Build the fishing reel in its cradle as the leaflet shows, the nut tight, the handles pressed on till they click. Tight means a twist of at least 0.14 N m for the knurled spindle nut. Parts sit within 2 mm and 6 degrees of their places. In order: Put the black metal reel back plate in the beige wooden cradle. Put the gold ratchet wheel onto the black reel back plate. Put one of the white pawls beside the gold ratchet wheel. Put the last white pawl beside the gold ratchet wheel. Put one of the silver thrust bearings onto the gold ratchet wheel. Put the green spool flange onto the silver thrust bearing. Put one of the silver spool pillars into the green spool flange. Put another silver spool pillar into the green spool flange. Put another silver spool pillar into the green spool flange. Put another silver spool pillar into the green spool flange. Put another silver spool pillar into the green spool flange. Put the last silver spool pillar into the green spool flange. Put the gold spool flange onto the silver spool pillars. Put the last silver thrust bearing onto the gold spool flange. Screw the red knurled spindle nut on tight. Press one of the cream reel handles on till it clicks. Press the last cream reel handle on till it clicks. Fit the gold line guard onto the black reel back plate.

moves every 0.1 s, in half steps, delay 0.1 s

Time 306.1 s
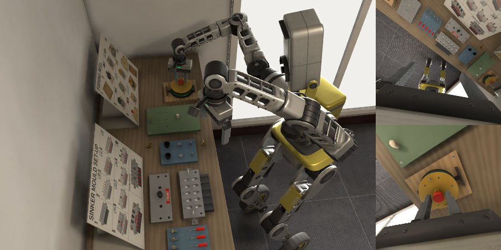C549 R480820594500600500400500507034e549748609 L511720431500600500450500587110e574700427

R500500500500386500500
R500502500500386500500
R500500500500384500500e504504501
R500500500500384502500
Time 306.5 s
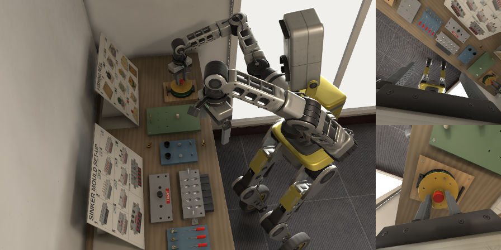C549 R480820594500600500430500429034e549748609 L511720431500600500450500587110e574700427

R500500500500386502500
R500500500500386500500
R500500498500384500500e498506500
R500500500500384500500
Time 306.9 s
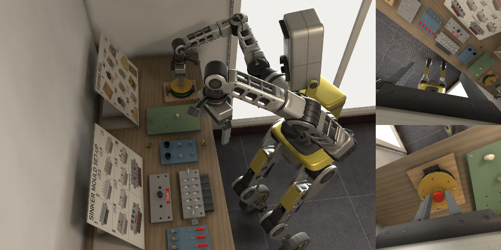C549 R480820594500600500509500400034e549748610 L511720431500600500450500587110e574700427

R500500500500386500500
R500500500500386500500e498506500
R500500500500384500500
R500500500500384500500
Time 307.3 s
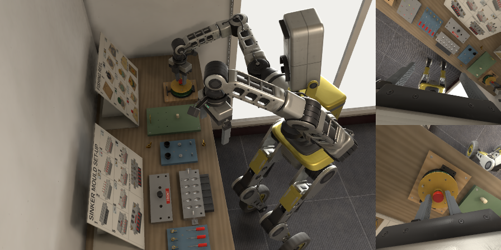C549 R480820594500600499581500442034e549749610 L511720431500600500450500587110e574700427

R500500500500386500500e500504500
R500500500500386500500
R500500500500386500500
R500500500500384500500
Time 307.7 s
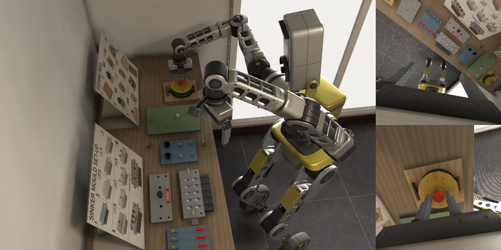C549 R480820594500600500599500513034e549750610 L511720431500600500450500587110e574700427

R500500500500384500500e502508502
R500500500500394500500
R500500500500434500500
R500500500500476500466
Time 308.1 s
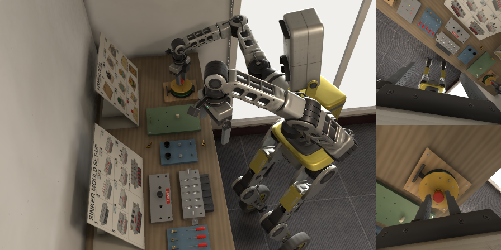C549 R480820594500600500552500586034e549751610 L511720431500600500450500587110e574700427

hold
hold
hold
R500500500500508500500
R500500500500548500500
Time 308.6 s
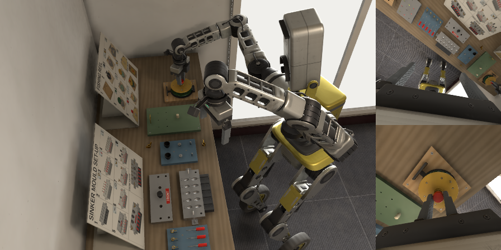C549 R480820594500600500548500588025e549751610 L511720431500600500450500587110e574700427

R500500500500592500500
R500500500500612500500e500500500
R500500500500616500500
R500500500500616500500
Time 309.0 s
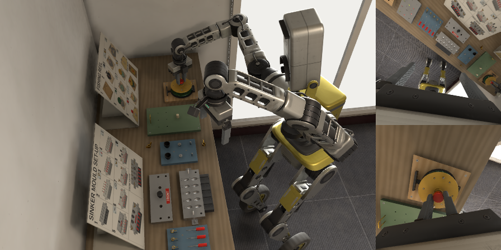C549 R480820594500600500587500549025e549750610 L511720431500600500450500587110e574700427

R500500500500616500500e500500500
R500500500500616500500
R500500500500616500500
R500500500500616500500e500500500
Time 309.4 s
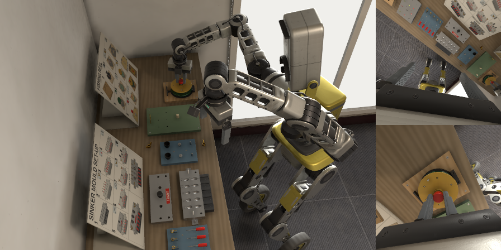C549 R480820594500600500597500475025e549750610 L511720431500600500450500587110e574700427

R500502500500616500500
R500502500500616500500
R500502500500616500500e500498500
R500502500500616500500
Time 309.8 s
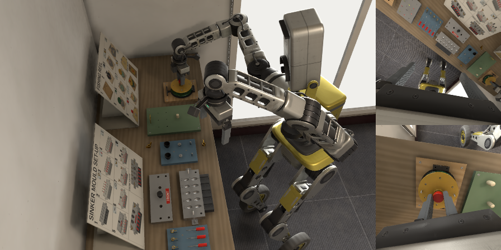C549 R480820594500600500534500406025e549749610 L511720431500600500450500587110e574700427

R500502500500616500500
R500502500500618500500e500500500
R500502500500618500500
R500502500500616500500
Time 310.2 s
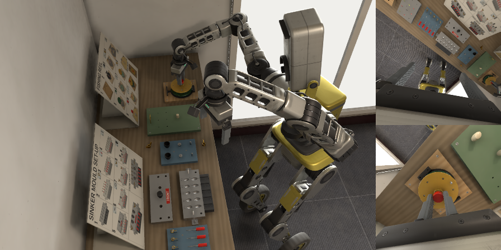C549 R480820594500600500450500414025e549749610 L511720431500600500450500587110e575700427

R500502500500616500500e500500500
R500500500500616500500
R500500500500616500500
R500500500500616500500
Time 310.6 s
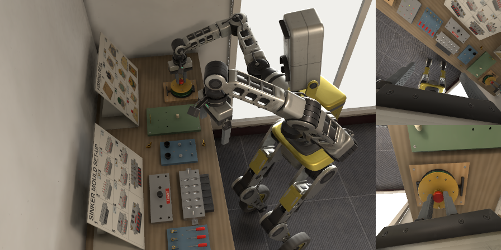C549 R480821594500600501402500483025e549748609 L511720431500600500450500587110e574700427

R500500500500616500500e500500500
R500500500500616500500
R500500500500610500500
R500500500500570500500
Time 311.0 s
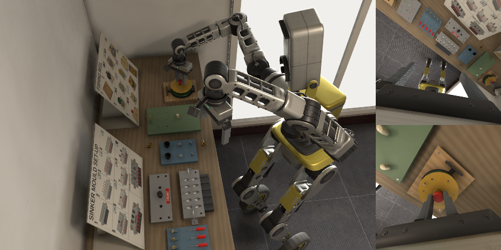C549 R480821594501600500423500564025e548747609 L511720431500600500450500587110e574700427

hold
hold
hold
R500500500500500500510
